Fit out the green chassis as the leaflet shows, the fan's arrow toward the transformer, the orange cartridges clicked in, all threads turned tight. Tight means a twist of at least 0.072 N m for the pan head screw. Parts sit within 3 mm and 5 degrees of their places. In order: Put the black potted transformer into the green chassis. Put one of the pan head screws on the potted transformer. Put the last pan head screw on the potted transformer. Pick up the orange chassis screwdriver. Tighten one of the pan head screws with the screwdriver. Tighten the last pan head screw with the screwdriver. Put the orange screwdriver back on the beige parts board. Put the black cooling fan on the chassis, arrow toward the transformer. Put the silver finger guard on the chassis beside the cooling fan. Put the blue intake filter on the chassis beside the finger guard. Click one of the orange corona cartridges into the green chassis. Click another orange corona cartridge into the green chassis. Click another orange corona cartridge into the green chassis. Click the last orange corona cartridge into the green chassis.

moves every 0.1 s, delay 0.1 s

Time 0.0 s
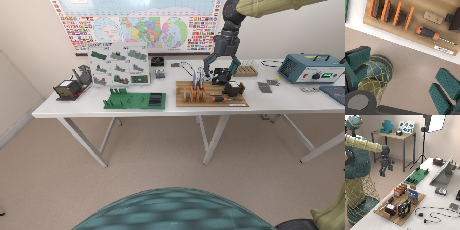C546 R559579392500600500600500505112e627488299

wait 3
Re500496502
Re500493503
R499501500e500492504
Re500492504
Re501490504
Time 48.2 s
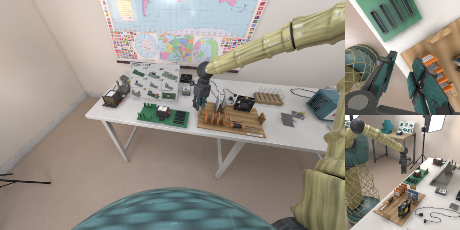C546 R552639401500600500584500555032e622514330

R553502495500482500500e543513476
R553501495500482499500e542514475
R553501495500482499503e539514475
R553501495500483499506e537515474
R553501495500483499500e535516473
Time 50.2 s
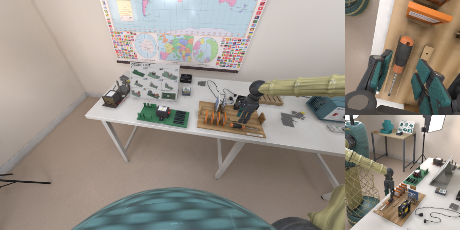C546 R620662395500600500519500598048e665542303

R499513499501501500500
R499517499
R499519499500501500500
R499520500500501500500
R499520500e499510507
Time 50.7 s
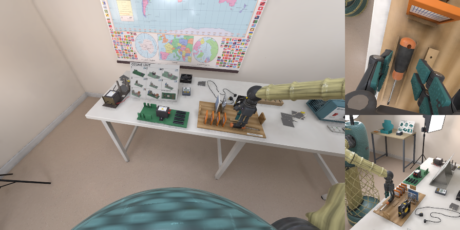C546 R620672395500600500521500598048e663544307

R499518500
R500514500
R500511500
R499508499
R499506499
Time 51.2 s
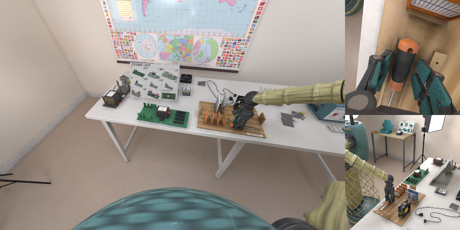C546 R620680395500600500521500598048e662548310

hold
hold
R499499500500500500481
hold
hold
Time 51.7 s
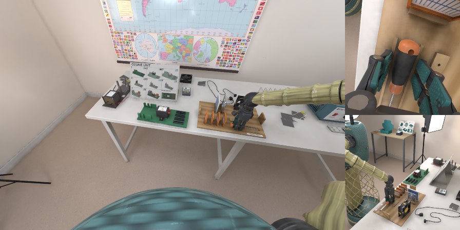C546 R620680395500600500521500598035e662548310

hold
hold
hold
R500500499500500500492
hold
hold
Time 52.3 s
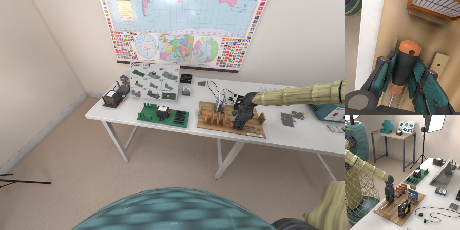C546 R620680395501600500521500598032e662548310

hold
R499497500
R499491500
R499480500
R497467500500501500500e505489487
R493457503e504486487
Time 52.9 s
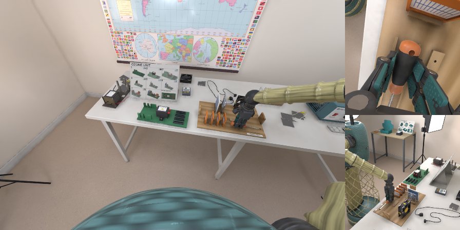C546 R620672395500600501522499598032e663545306

R489453507500502500500e498482493
R482454511499504500500e492479500
R475457515499506499500e486479508
R468462520500507499500
R464469523500508500500
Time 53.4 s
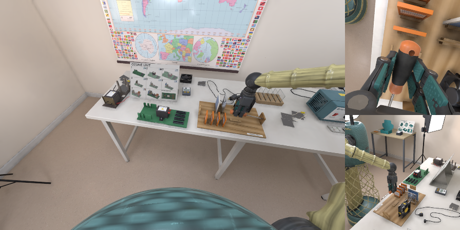C546 R609649402500600501530499595032e658534308

R461475525500509500500
R459480525500509500500e470486527
R460483525500509500500e471490526
R463486523500509500500e471491524
R471488518501507500500
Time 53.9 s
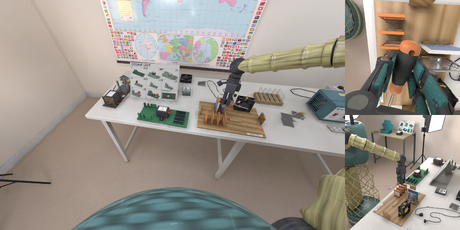C546 R588638415501600500546500589032e641526322

R481492512501504500500
R489495506500502501500
hold
hold
hold
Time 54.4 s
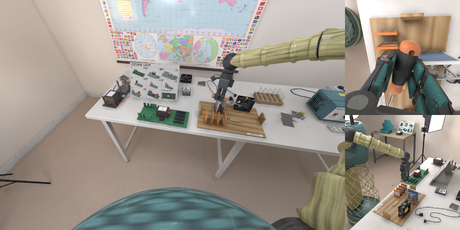C546 R583636419500600500550500587032e637525325

R499499499500500499504
hold
R499499500
B500500503
B500500513
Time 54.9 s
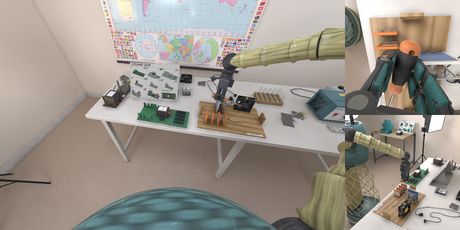C546 R583636419500600500550500587032e637525326

B500500528
R497499501 B500500542
R495499501 B500500554
B500500563
B500500569
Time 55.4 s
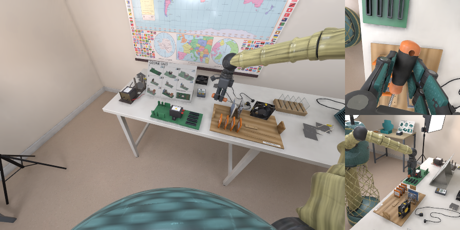C546 R582636419500600500550500587032e636525326

R499499500 B500500573
B500500572
B500500568
B500500561
R500499498 B500500552
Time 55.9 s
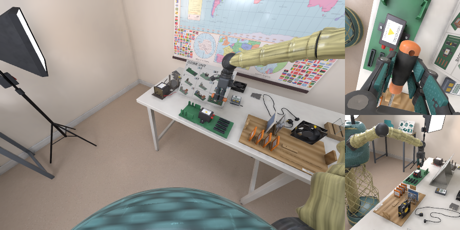C546 R582636419501600500550500587032e636524326

B500500539
R501499499 B500500525
R502499499 B500500511
R503499498
hold
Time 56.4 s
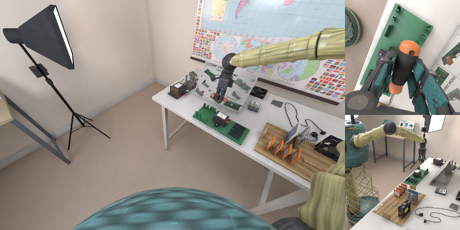C546 R583636419501600500550500587032e637525326

hold
hold
R494499503502501503500
R488499507505503507500
R478500514509505512500
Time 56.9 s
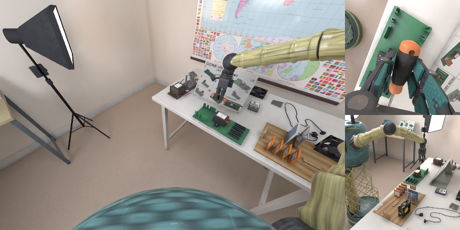C546 R580636420496600503552499586032e638526325

R468500521513507518500
R460500527517509523500e518522496
R458502528518510524500e518527498
R465511523516509521500
R475521516512506515500
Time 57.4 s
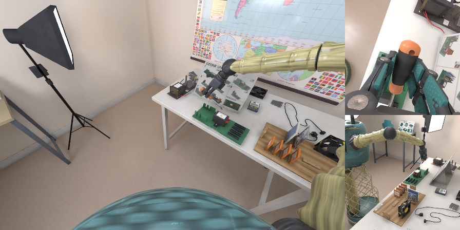C546 R561638434464587533565499576032e644536326

R486521508507503509500
R494515502
R498507499
hold
hold
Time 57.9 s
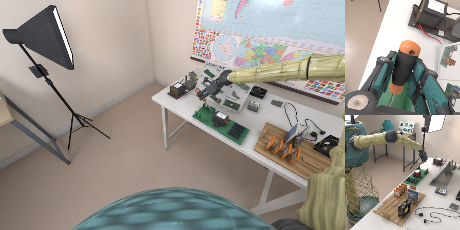C546 R558646436458582539567499574032e644541328

hold
R502504497499500500506
R506507494499500499500
R512500490497500496500
R515489486493501493500
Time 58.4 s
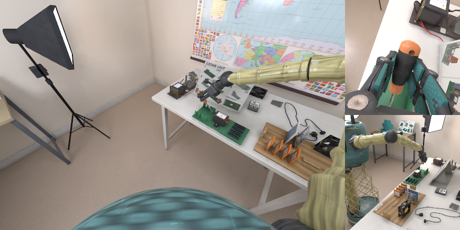C546 R560647433460584537567499574032e645540326

R515482484491500490500
R515481485490500488500
R516482485489500488500e492479496
R518484484489500488500
R520486483489500488500
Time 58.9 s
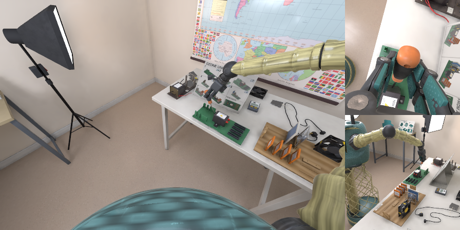C546 R570638425477595521567500574032e642529323

R520488482489500488500
R519490481489500487500
R519493482489500488500
R516496485491500490500e491490502
R512498489493500492500e493495503
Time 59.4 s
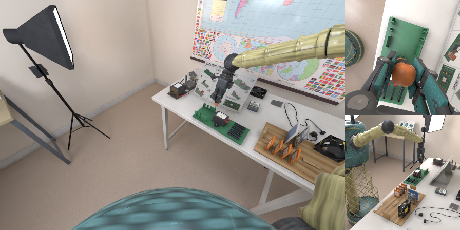C546 R580634416496600504567500574032e638521322

R507499494e494496502
Re497498501
hold
R499499499499500499490
hold
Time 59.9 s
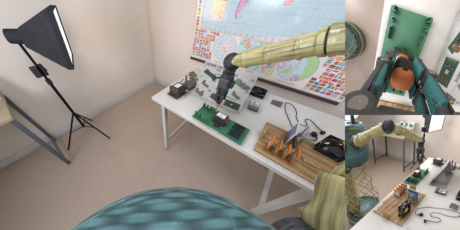C546 R582634414500600500567500574032e636519323

hold
hold
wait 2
R499496500
R498492501
R497484502
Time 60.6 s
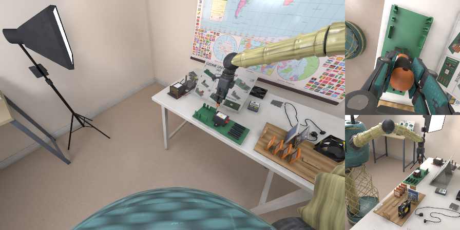C546 R582633414500600500567500574031e636519323

R496478502
R495475503
R495475503e500493495
R500481502500497500500
R507488500500492500500
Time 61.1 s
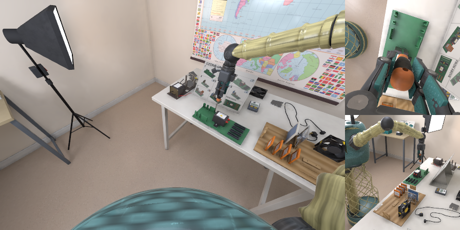C546 R580621416501600500567500574031e635515320

R516488499500485500500
R524484499500479500500
R530488498500474500500
R532498498499472500500e523517488
R526518499499477500500e518521496
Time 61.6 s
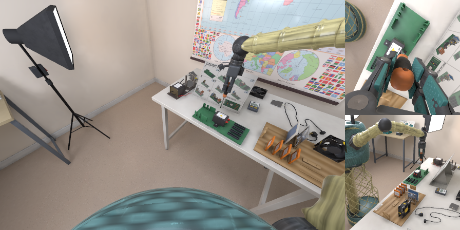C546 R592615415500600500535500593031e645520314

R518535501500485500500e512521502
R508539501500492499500e505517507
R502533499
R500523498
R499513499
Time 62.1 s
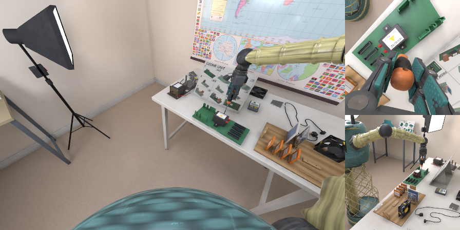C546 R599632415501600499516501599031e648528317

R499506499
R498501500
hold
hold
hold
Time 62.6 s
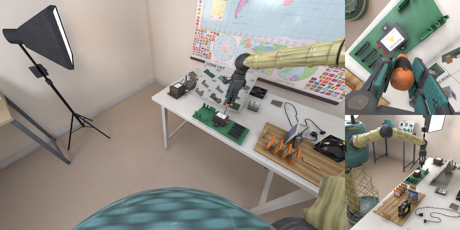C546 R599635415501600499516501599031e647528317

hold
R500503499501500501500
R499507499
R499508499
R499505499500501500500
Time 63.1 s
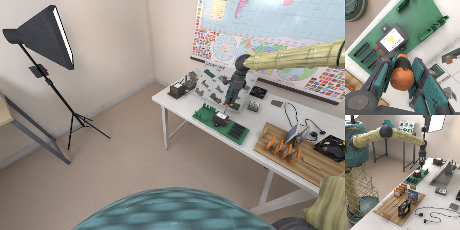C546 R599637415500600500516500599031e648529318

R499503499500509500500
R500502499500519501500e499499500
R500503500500534501500
R500503500500546501500e492490502
R499503500500551500500
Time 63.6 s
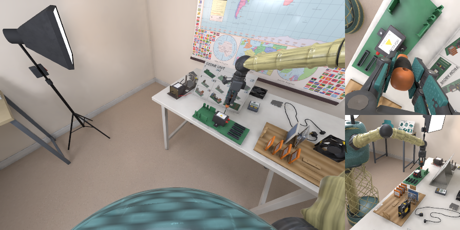C546 R599637415500600500552500585031e645526318

R499503499500553500500e489487503
R500503499499553501500
R500502499499553501500
R499502499499553501500e483483504
R498502499499553500500
